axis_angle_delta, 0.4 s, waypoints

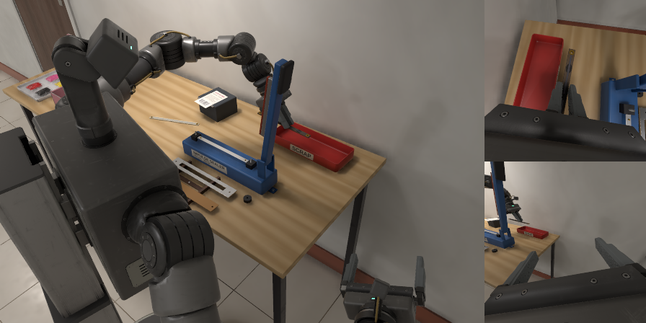R 400 -452 1029, 84 54 -7, 53 -78 32, 110. L 661 146 923, 18 -54 -82, -98 -18 -10, 13. Base. Camera -60 -701 1683, 41 65 -64, 82 -57 -6

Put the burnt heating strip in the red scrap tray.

right position: -0.2 0.0 0.1; rotation: -0.15 -0.98 0.09 0.1
left position: -0.3 0.2 0.2; rotation: 0.01 -0.98 0.18 0.2; gripper: 0.0
base: 2.7 -0.1 -4.0
